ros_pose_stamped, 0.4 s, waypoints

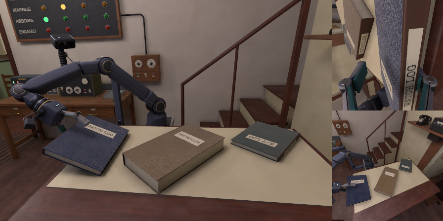R 481 -193 78, 0 80 -61, 0 -61 -80, 72. Camera 1030 183 371, -93 -13 -36, -13 99 -4
pose: {position: {x: 0.4814, y: -0.1928, z: 0.0782}, orientation: {x: -0.896, y: 0.000, z: 0.002, w: 0.444}}
gripper: {position: 0.0720}

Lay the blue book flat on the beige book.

pose: {position: {x: 0.4815, y: -0.1776, z: 0.0990}, orientation: {x: -0.897, y: -0.002, z: 0.004, w: 0.443}}
gripper: {position: 0.0310}
